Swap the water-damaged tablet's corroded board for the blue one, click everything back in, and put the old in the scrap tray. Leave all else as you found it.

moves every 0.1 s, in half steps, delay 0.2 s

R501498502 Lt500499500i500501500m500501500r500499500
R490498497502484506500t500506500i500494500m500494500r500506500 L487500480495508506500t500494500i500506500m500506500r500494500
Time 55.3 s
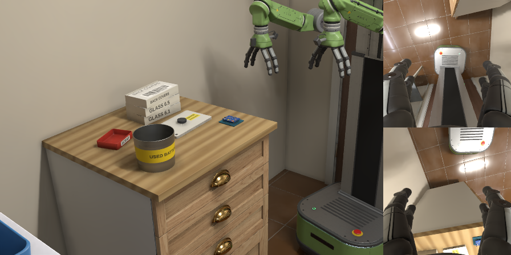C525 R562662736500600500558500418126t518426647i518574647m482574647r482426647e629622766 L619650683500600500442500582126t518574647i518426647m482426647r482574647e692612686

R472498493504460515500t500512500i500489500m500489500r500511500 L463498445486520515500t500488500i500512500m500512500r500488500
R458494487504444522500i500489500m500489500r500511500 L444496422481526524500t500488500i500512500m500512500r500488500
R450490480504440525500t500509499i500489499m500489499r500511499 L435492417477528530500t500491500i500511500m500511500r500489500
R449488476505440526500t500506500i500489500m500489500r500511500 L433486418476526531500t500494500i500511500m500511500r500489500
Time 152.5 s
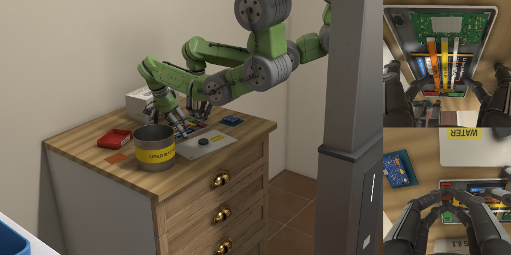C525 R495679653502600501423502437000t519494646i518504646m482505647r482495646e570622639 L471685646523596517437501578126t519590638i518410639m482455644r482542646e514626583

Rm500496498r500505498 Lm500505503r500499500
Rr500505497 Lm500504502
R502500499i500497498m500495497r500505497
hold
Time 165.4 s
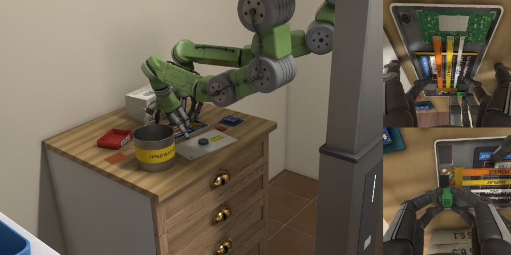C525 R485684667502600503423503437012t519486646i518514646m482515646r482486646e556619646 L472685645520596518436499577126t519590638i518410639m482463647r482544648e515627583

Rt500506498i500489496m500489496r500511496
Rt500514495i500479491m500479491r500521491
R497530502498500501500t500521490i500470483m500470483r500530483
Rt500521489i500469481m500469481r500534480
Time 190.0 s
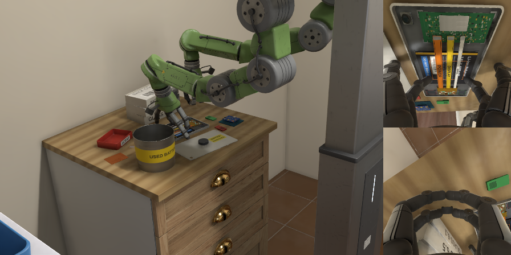C525 R489681700501600499527499404000t519492630i518505630m482516630r482484630e554616663 L472685645520596518437499577126t519590638i518410639m482463647r482544648e515627582

R490538540503514500500
R494542515
R497534502
R496520501
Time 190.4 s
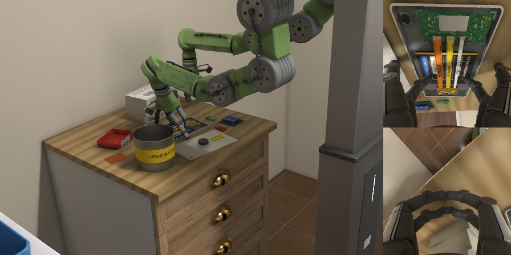C525 R488686710501600500515500401000t519492630i518505630m482516630r482484630e550612669 L472685645520596518437499577126t519590638i518410639m482462647r482544648e515627582

hold
hold
hold
hold
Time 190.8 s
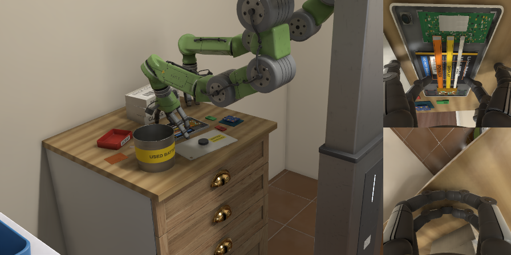C525 R487689710500600501515500401000t519492630i518505630m482516630r482484630e550612669 L472685645520596518437499577126t519590638i518410639m482462647r482544648e515627583

hold
R497504500
hold
hold
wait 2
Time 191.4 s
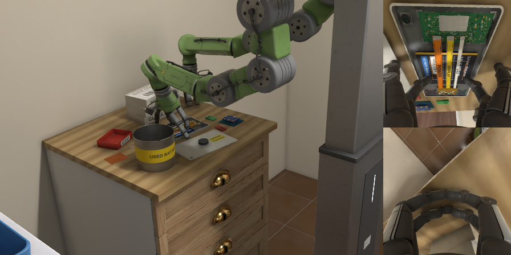C525 R487689709500600501515501401000t519491630i518505630m482516630r482484630e550613669 L472685645520596518437499577126t519590638i518410639m482462647r482544648e515627583

Rt500498500i500501500m500499499r500501499
Rt500493501i500509501m500502500r500498500
Rt500488500i500515500m500504500r500496500
Ri500515500m500505500
Ri500510500m500505500
Ri500504500r500498500
hold
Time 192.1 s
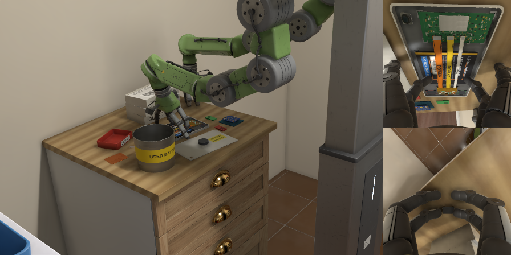C525 R487689709500600501515501401022t519480630i518518630m482519630r482481630e550612669 L472685645520596518437499577126t519590638i518410639m482462647r482544648e515627583

R497502502
R497496502
R496490501m500499500
R496470501
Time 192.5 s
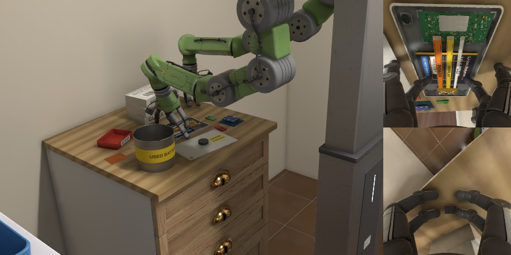C525 R487689709500600501515501401025t519479630i518520630m482522630r482479630e550612669 L472685645520596518437499577126t519590638i518410639m482462647r482544648e515627583

R497450502e505500496 Le512514493
R497456502
R498482501
hold
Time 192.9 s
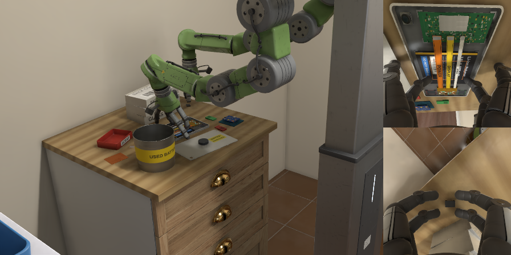C525 R487681709500600501515501401025t519479630i518520630m482521630r482479630e551612668 L472685645520596518437499577126t519590638i518410639m482462647r482544648e515627583

hold
hold
hold
R508506477497514500500t500504500i500496500m500496500r500504500
R518508451497530502500t500503499i500495498m500495498r500505498
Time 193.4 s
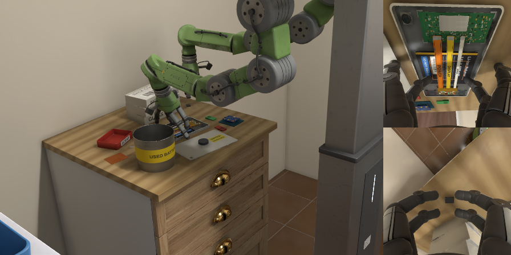C525 R487680709500600501515501401025t519479630i518520630m482521630r482479630e551612668 L472685645520596518437499577126t519590638i518410639m482463647r482544648e515627582

R525510436497536502500t500512494i500482490m500482490r500518490
R526508438497536500500t500502501i500498501m500498501r500502501
R523508438497536500500t500508496i500488494m500488494r500513494
R517510440496536501500t500496504i500507506m500507506r500493506
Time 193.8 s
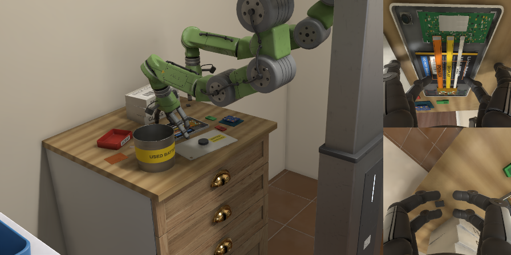C525 R492681698499600499493499400005t519488627i518509625m482509625r482491625e559619660 L472685645520596518437499577126t519590638i518410639m482463647r482544648e515627583

R510510440496536501500i500506503r500494503
R503510440496536501500m500508505
R496510438496536501500
R490510440494536499500
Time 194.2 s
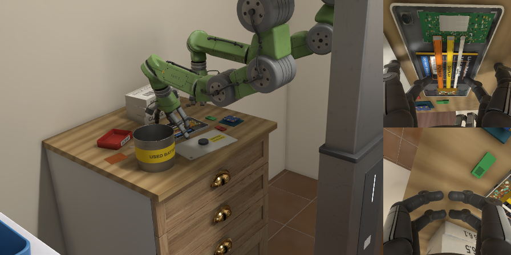C525 R495682684497600498467497406014t519485630i518515630m482515630r482485630e566623652 L472685645520596518437499577126t519590638i518410639m482463647r482544648e515627583

R481508442494536499500
R474510442494536499500
R467508442496536501500
R465510441494536502500
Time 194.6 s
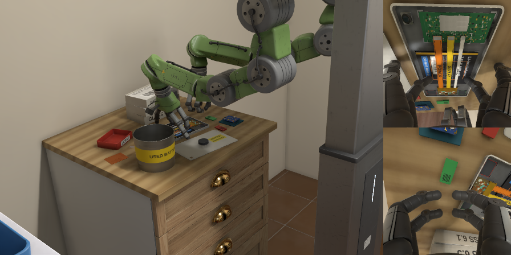C525 R493683673496600496447495416016t519484631i518516630m482516631r482484630e567623647 L472685645520596518437499577126t519590638i518410639m482463647r482544648e515627583

R464508442494536502500
R466508445496534501500
R478506467497520500500
R490506490497508500500
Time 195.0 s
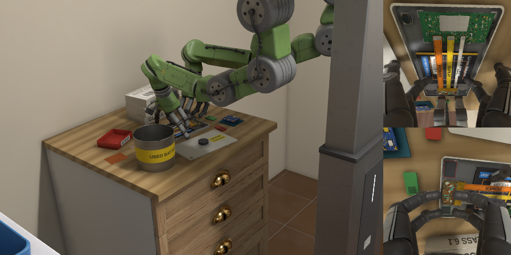C525 R486685659494600495425492435016t519484631i518516630m482516631r482484630e564622644 L472685645520596518437499577126t519590638i518410639m482463647r482544648e515627583

R497504502
hold
hold
hold
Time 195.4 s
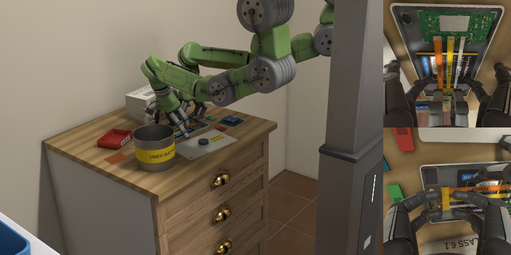C525 R485685657493600494422491438016t519484631i518516630m482516631r482484630e564622643 L472685645520596518437499577126t519590638i518410639m482463647r482544648e515627582

hold
R496502505
hold
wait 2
R497510502
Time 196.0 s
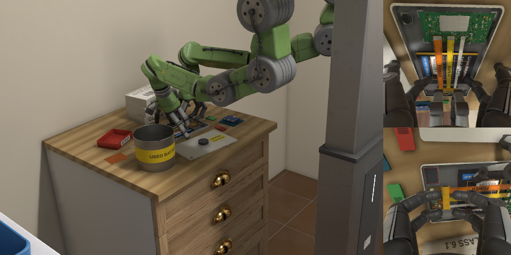C525 R485685657493600494423491437016t519484631i518516630m482516631r482484630e564622643 L472685645520596518437499577126t519590638i518410639m482463647r482544648e515627582

R498516504502498499500
R498516504
R497512502
R497512502
R497512502
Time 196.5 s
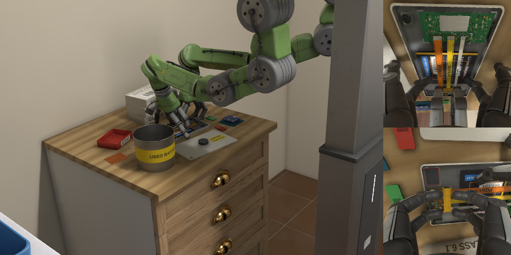C525 R485687658494600495423492437016t519484631i518516630m482516631r482484630e564623643 L472685645520596518437499577126t519590638i518410639m482463647r482544648e515627582

R495512504
R495512504
R497512502
Rt499500500
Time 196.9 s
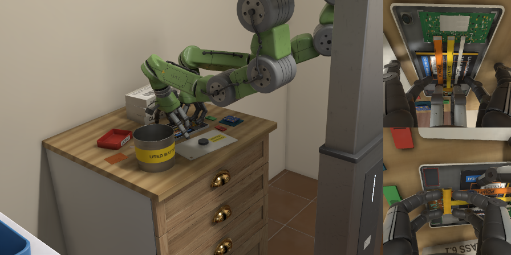C525 R485688658494600495423492437016t519484630i518516630m482516630r482484630e563623643 L472685645520596518436499577126t519590638i518410639m482464647r482545648e515627582

hold
Rr500501500
Rt500503500i500498500m500498500r500502500
Rt500505500i500496500m500495500r500505500
hold
Ri500496500m500495500r500505500
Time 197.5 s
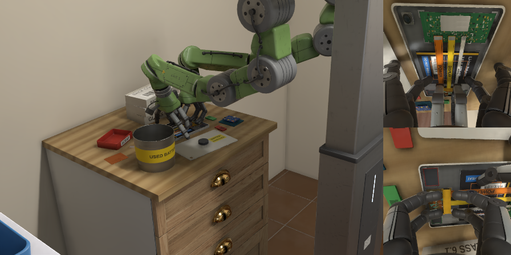C525 R485688658494600495423492437011t518487630i518514630m482513630r482486630e563623643 L472685645520596518437498577126t519590638i518410639m482464647r482545648e515627582

Rt500498500i500496500m500501500r500500501
Ri500496500
Rt500500499i500498499m500497499r500503499
Rt500504498i500494496m500492496r500508496
Rt500508497i500490494m500487494r500513493
Rt500507496i500489493m500487493r500514492
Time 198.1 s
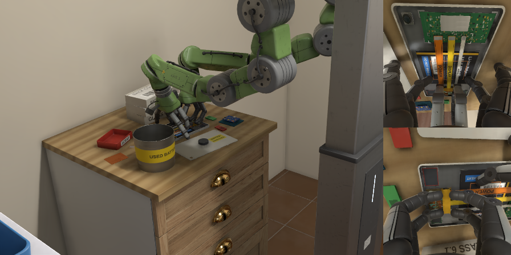C525 R485688658494600496423492436008t518488629i518511630m482513630r482486631e563623643 L472685645520596518436498577126t519590638i518410639m482464647r482545648e515627582

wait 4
R497510502502500496500t500505497i500490495m500489494r500512494
R497506502504500492500t500504498i500492496m500491495r500510495
R497502502506500488500i500493496m500492496r500509495
R497500502508500487500t500503499i500494497r500508496
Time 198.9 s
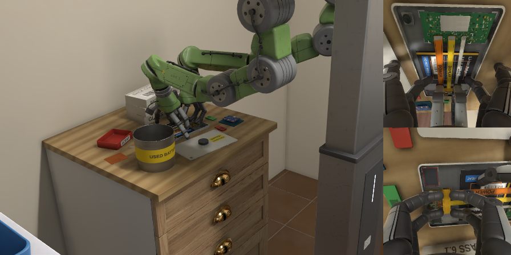C525 R485688658497600498423496436008t518487630i518511630m482512630r482486631e562622643 L472685645520596518437498577126t519590638i518410639m482464647r482545648e515627582

R497498502507500490500m500493497
R500496503i500495498m500494498
R500494503503500498500i500496498
R498494504503500498500m500496498r500503499
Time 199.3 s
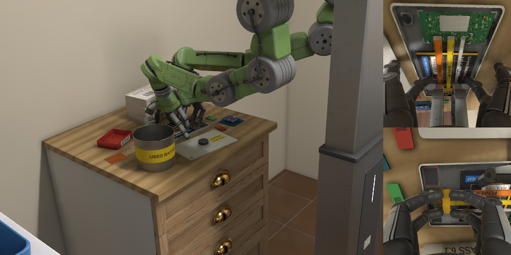C525 R485688658503600502423503436008t518487631i518511630m482512630r482488630e558620642 L472685645520596519437499577126t519590638i518410639m482463647r482544648e515627582

R497496502504500495500
R496496501r500502499
R496492501500500500500
R498490504495500504500
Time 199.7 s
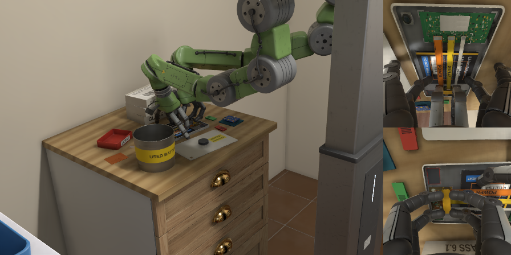C525 R485686657505600504423506437008t518487630i518511630m482511630r482488630e557619642 L472685645520596518437499577126t519590638i518410639m482463647r482545648e515627582

R496488505492500506500
R496488505493500508500t500503497
hold
hold
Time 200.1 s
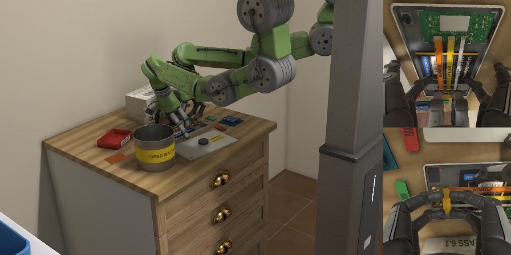C525 R485683658501600501423501436008t518487630i518511630m482511630r482488630e560619642 L472685645520596518437499577126t519590638i518410639m482463647r482545648e515627582

hold
hold
R497502502
R520502500
R560504493
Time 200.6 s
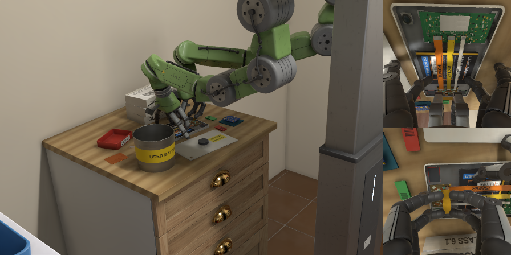C525 R485683658500600501423500436008t518487630i518511630m482511630r482488630e560619642 L472685645520596518437499577126t519590638i518410639m482463647r482545648e515627582

R592504489
R603502487499502498500
R603502487
R603504487
